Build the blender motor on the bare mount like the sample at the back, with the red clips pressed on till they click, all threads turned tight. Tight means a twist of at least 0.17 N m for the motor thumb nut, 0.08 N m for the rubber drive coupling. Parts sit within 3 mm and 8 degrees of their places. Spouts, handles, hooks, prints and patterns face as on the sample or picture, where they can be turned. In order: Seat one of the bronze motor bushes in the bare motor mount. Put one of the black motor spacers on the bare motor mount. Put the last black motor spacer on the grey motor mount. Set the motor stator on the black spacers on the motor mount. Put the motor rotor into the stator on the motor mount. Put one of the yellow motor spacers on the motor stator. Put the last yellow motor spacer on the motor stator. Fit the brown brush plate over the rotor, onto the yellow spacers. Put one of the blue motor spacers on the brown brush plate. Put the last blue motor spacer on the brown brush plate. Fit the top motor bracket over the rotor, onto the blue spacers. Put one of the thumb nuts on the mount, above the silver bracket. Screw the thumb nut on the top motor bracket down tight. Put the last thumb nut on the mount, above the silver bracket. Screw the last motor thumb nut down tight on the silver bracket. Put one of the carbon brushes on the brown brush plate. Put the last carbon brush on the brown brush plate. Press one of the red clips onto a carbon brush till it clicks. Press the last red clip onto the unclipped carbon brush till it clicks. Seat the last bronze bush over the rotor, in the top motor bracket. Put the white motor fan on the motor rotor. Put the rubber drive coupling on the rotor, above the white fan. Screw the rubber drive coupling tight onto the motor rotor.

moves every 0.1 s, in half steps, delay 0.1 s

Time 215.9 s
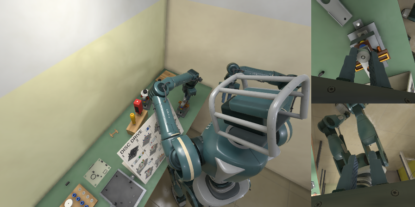C553 R611691399497587450600500494020e681646394 L555708421500600499530499405021e502633371

L500500500500546500500
L500500500500586500500
L500500500500604500500
L500500500500608500500
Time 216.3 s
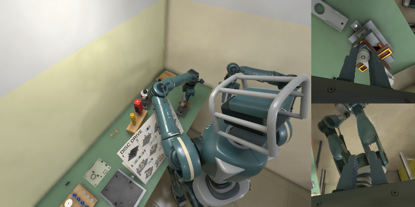C553 R611691399497587450600500494020e681646394 L555708421500600499487499401021e501636372

L500500500500610500500
L500500500500610500500
L500500500500608500500
L500500500500608500500
